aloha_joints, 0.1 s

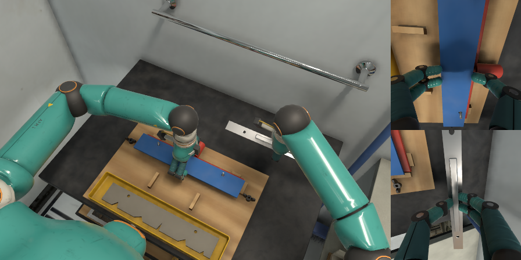R joints 92 66 -55 101 76 -89 54, 581 -215 146, 34 1 -94, 94 1 34, 6, tips 0 -12 145, 12 11 147, -12 11 146. L joints 95 36 -66 100 -99 95 83, 451 11 47, 2 0 -100, 100 1 2, 49, tips 0 35 132, 12 -31 131, -12 -31 131. Torso joints 432. Base. Camera 81 -226 916, 47 26 -84, 48 -87 0
[1.653, 0.633, -1.144, 1.753, -1.730, 1.660, 1.457, 0.39, 0.000, 0.035, 0.132, 0.012, -0.031, 0.131, -0.012, -0.031, 0.131, 1.604, 1.144, -0.962, 1.767, 1.330, -1.550, 0.948, 0.05, 0.000, -0.012, 0.145, 0.012, 0.011, 0.147, -0.012, 0.011, 0.146, 0.432, 0.000, 0.000, 0.000]

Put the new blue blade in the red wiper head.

[1.660, 0.635, -1.138, 1.754, -1.721, 1.667, 1.458, 0.43, 0.000, 0.038, 0.136, 0.012, -0.034, 0.133, -0.012, -0.034, 0.133, 1.604, 1.144, -0.961, 1.767, 1.330, -1.551, 0.948, 0.00, 0.000, 0.008, 0.135, 0.012, -0.006, 0.139, -0.012, -0.006, 0.138, 0.432, 0.000, 0.000, 0.000]
